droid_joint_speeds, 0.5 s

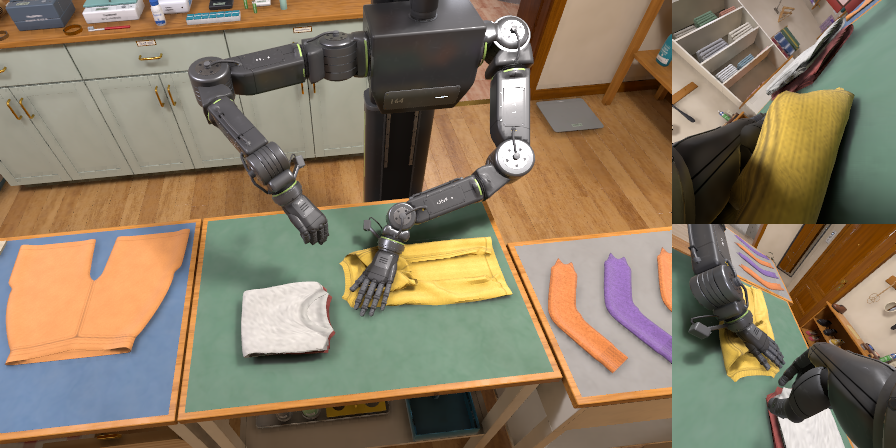R joints 97 81 -102 113 100 -48 -18, 469 -306 927, 0 0 -100, 71 71 0, 10, tips 12 24 105, 13 55 105, 6 36 63, -8 34 56, -18 33 50. L joints 58 -1 -94 74 5 -50 76, 531 -185 760, 28 -17 -95, -82 47 -33, 26, tips 47 -87 62, 22 -122 79, 4 -130 84, -15 -122 81, -33 -103 71. Torso joints 671. Base. Camera 1080 -286 1695, -64 3 -77, 9 99 -4

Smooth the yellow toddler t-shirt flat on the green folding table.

[0.00, 0.00, 0.00, 0.01, -0.01, 0.00, 0.01, 0.88, 0.000, 0.000, 0.000, 0.000, 0.000, 0.000, 0.000, 0.000, 0.000, 0.000, 0.000, 0.000, 0.000, 0.000, 0.000, 0.13, 0.09, 0.08, 0.29, 0.18, -0.22, -0.12, 0.73, 0.000, 0.000, 0.000, 0.000, 0.001, 0.000, -0.001, 0.000, 0.000, 0.000, -0.002, -0.001, 0.000, 0.000, 0.000, 0.001, 0.000, 0.000, 0.000]
